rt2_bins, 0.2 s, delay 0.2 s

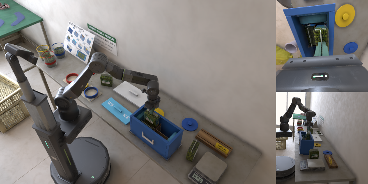R 234 -607 1029, 0 -1 -100, 96 -29 0, 3. Base. Camera -731 -976 2261, 63 31 -71, 44 -90 0

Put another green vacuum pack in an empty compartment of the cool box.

0 129 128 104 128 128 128 255 128 128 128
